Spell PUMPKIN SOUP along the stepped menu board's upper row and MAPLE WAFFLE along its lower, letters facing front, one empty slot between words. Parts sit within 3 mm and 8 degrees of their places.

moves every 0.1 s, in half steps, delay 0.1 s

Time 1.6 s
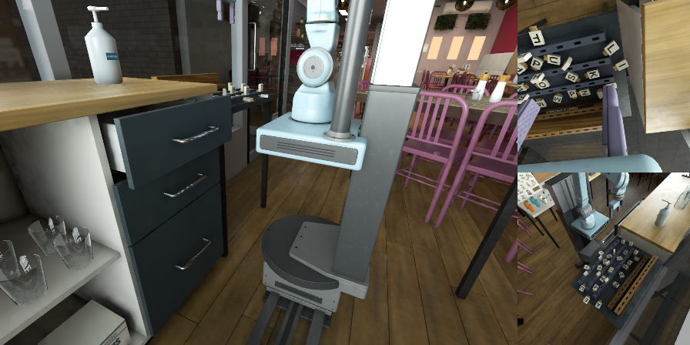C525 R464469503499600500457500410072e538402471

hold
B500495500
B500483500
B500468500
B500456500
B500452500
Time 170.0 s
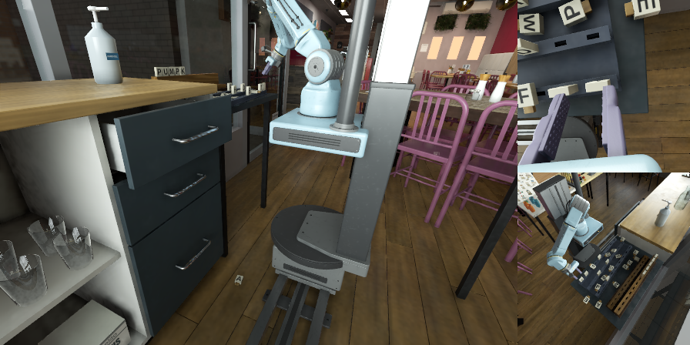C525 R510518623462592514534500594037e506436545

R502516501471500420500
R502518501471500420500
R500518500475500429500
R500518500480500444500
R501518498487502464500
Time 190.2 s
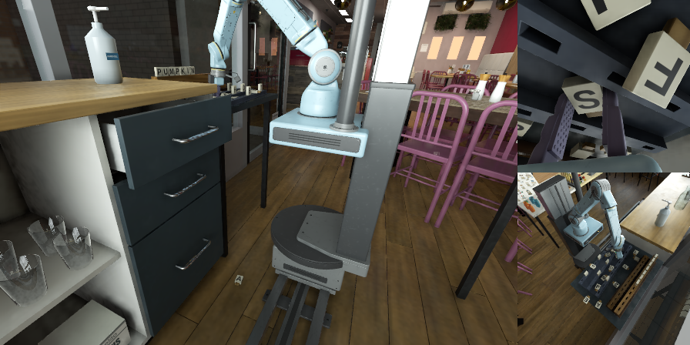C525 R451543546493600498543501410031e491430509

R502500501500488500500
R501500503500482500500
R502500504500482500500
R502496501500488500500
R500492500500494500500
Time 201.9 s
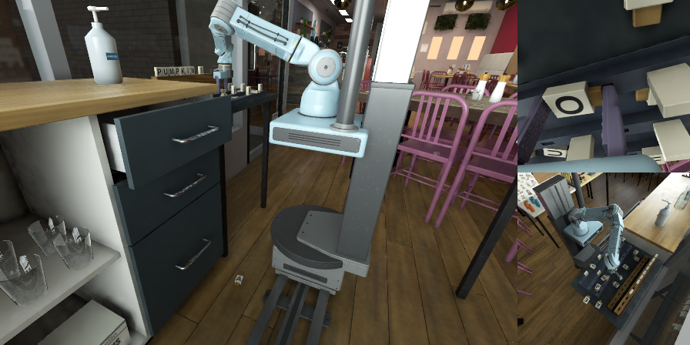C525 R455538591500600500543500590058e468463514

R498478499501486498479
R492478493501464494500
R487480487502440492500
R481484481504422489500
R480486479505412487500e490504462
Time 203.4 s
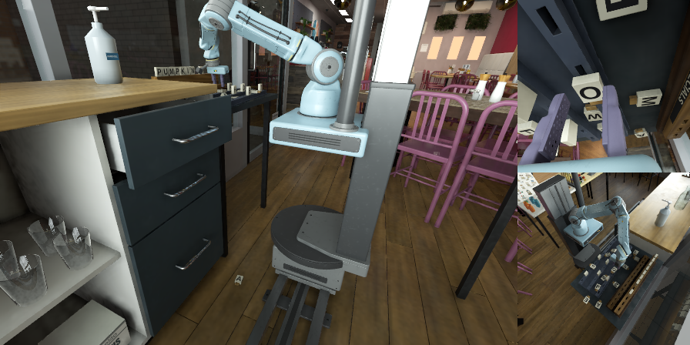C525 R445533581509598519410500543037e466463496

R500506500
hold
hold
hold
R501512498
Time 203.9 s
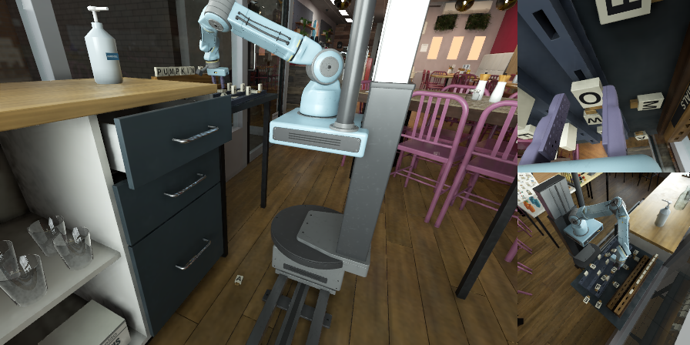C525 R445534581509598519410500543037e466463496

R503524495498500499500e493518496
R503524495
R501514498
R503508499
R502504501500500500487
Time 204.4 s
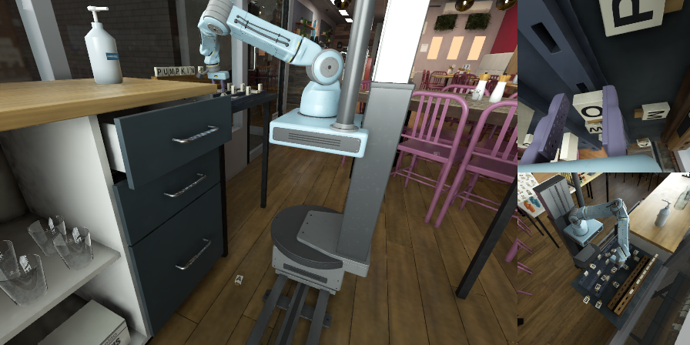C525 R446538581509598518410500543037e464466496

hold
R501500498
hold
hold
hold
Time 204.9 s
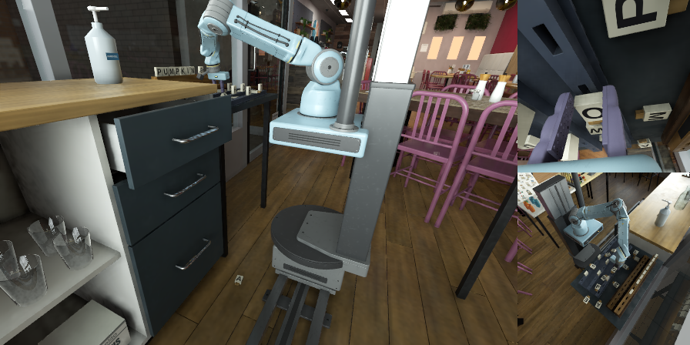C525 R446539580509598518410500543031e464466496

R500500500500500500490
hold
hold
R500494500
R499488502
R499478506498502503500
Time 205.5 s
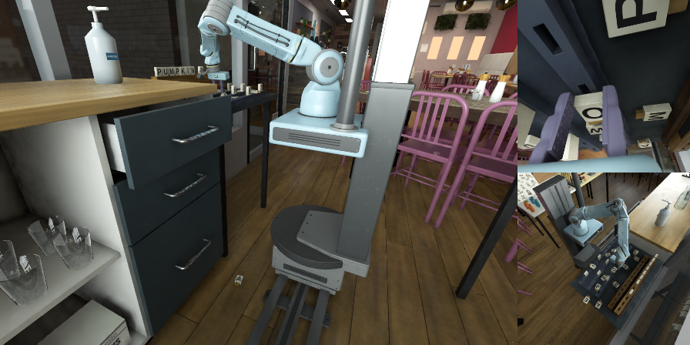C525 R446538580509598518410500543031e465465496

R496470511497506510500
R489466526491518523500
R480466542487528537500
R475460557483536548500
R468452565479542558500
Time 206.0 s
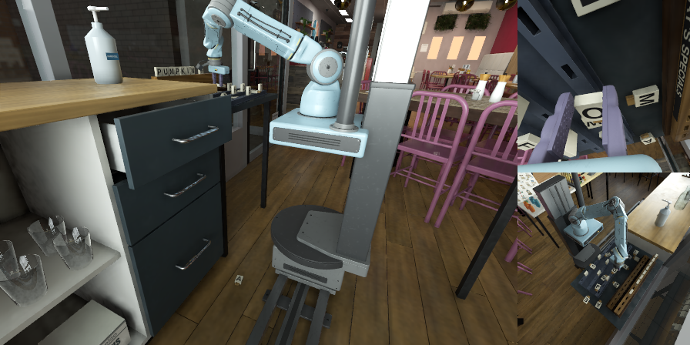C525 R442530588490599511420486558031e471455509

R470448570479544562500
R467446574478546564500
R467446574477546561500
R469446575477546561500
R471444576479546562500
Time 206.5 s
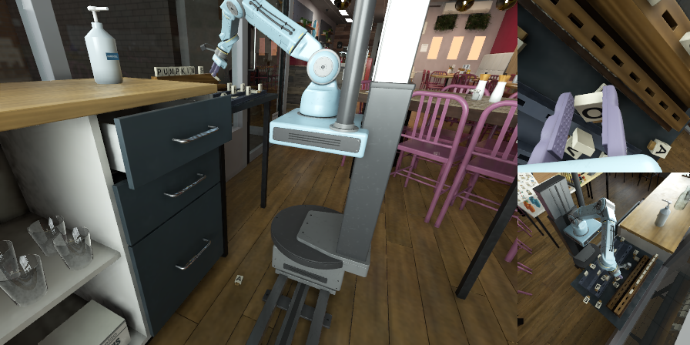C525 R434515607441580507466467588031e484447530

R472444579479546562500
R473442580479546562500e526504546
R476444579479546562500e519510539
R477450573481542559500
R481458563484536551500
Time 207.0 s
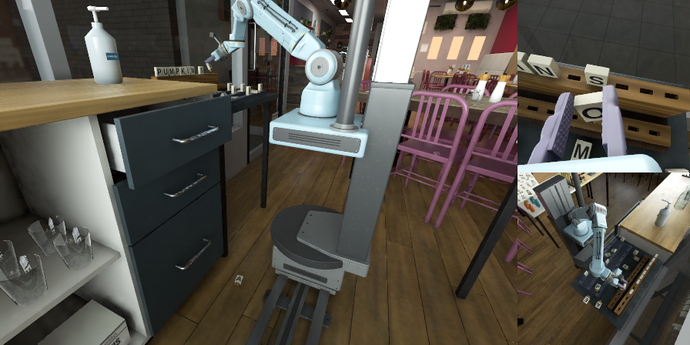C525 R426500628413540528523484596031e491448542

R486484547488528535500
R489512531492516521500
R489538514497508510500
R491544507
R492536502
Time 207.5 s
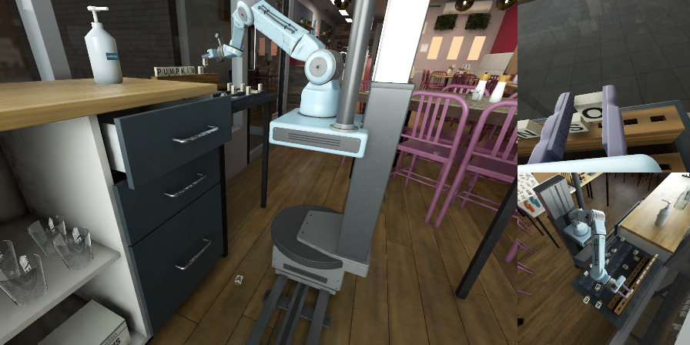C525 R423502638411522541542499591031e489454546

R496520502
R500508500
hold
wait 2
R498502499
R499506497502500501500
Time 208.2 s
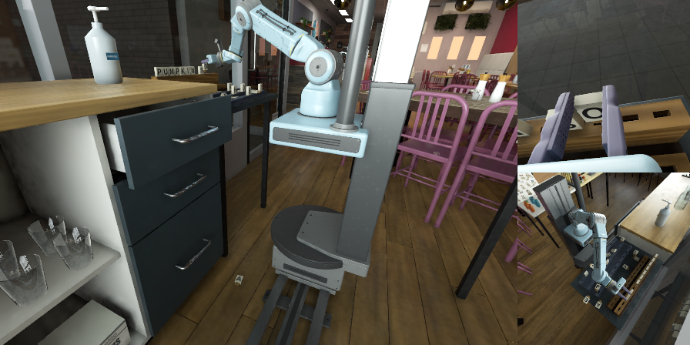C525 R422505638412522541542499591031e488456547

R499508497
R498510499
R498510499
R500508500
R500508500
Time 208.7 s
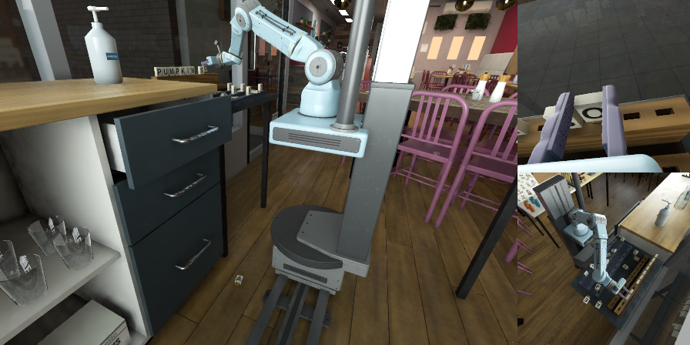C525 R422507638411521542542498591031e488457547

hold
R500502500500500500510
R500500500500500500506
hold
hold
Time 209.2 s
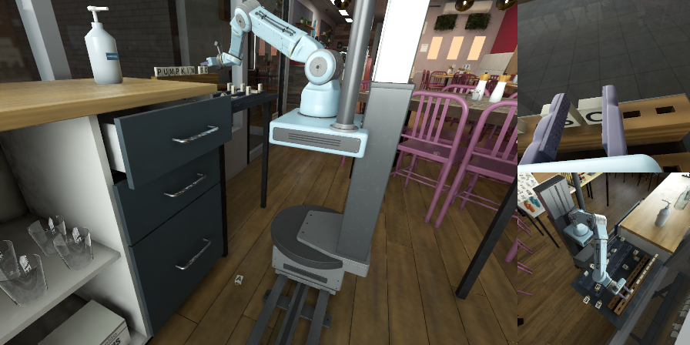C525 R422508638411521541542498591037e488458547

hold
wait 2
R503496499
R504490498
R510488492498500496500
R517490480495502492523
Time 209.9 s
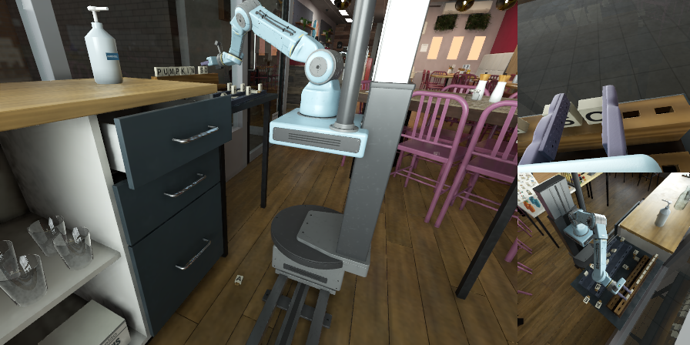C525 R423506637412522541542498591037e488456546

R530502457489504484500
R542520434482506475500
R557530417477510465500
R565536406473510460500
R569536401471510459500
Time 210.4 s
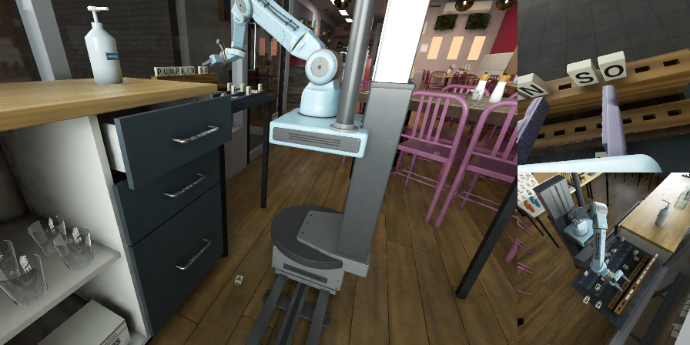C525 R434510621421546541547502588060e490440531

R571536398470512456500
R572536396470512456500e513454428
R571536398470510456500e508466432
R571534398470510456500e505474433
R572532399472512457500e500484434
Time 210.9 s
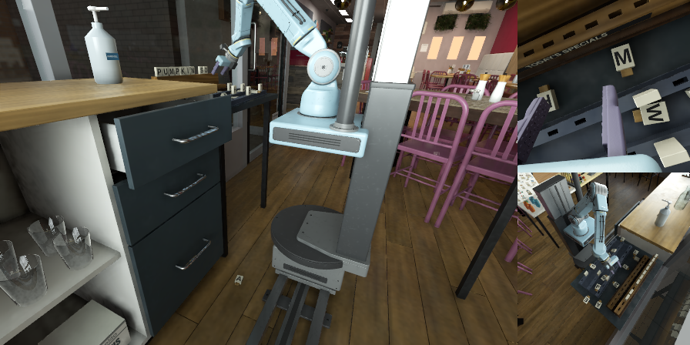C525 R455521590454585527558505581060e494429512

R572534396470512456500e491494434
R572532396469510458500e482502436
R569530404473510460500e481508442
R562526411476510462500
R542522437481508473500
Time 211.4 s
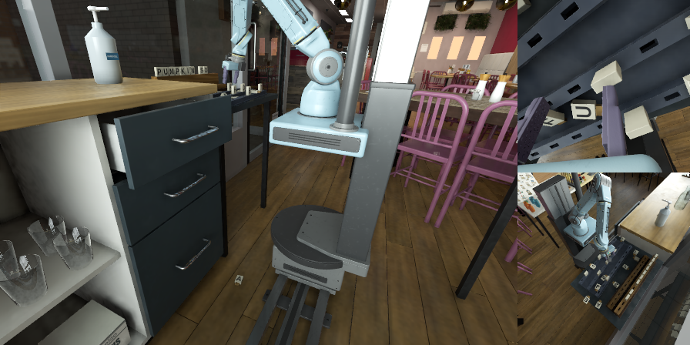C525 R473528565488599508567502575060e491428496

R525520462487504483500
R514526480493502491500
R504532493
R500528500
R500518500
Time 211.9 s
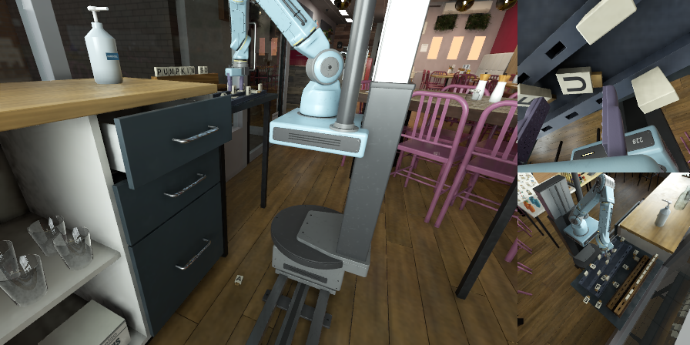C525 R478535557499600500569501572060e487432495

hold
R500502500
hold
hold
R500518500498500499500
R500532500
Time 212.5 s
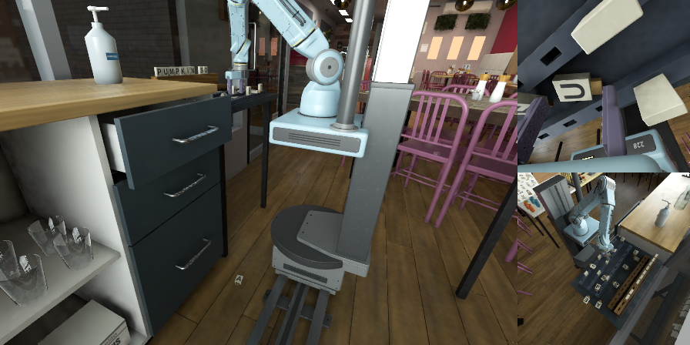C525 R478537557499600500569501572060e486433496

R498530499
R499518497
R498510499
R498504499498500499479
hold
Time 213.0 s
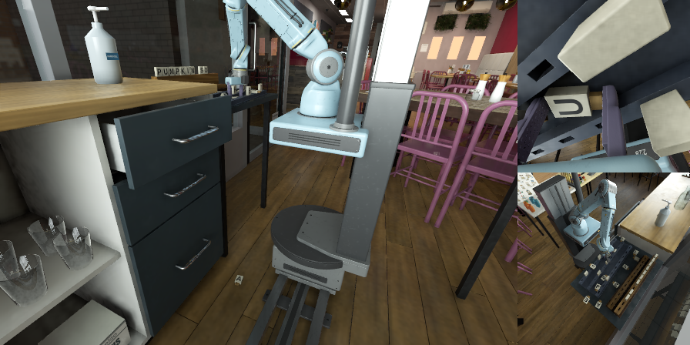C525 R477543557499600499569501572060e483436498

R498500499500500500500
hold
hold
hold
hold
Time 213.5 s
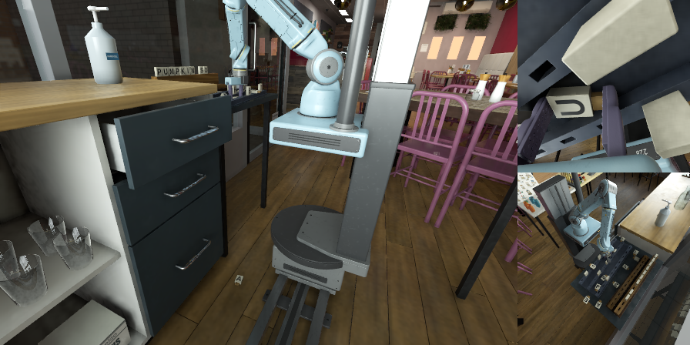C525 R477543557500600499569501572053e483436498

hold
R500494500
R500484500
R500470500500502500500
R495464504500506500500
R479474515500520500500
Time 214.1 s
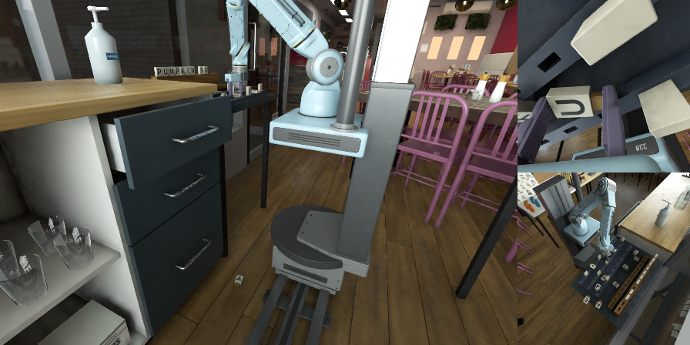C525 R477538557499600499570501571053e486433496

R465490528500534500500
R466504529501534498500
R476510521500524500500
R485510510500512500500
R495510504500504500500
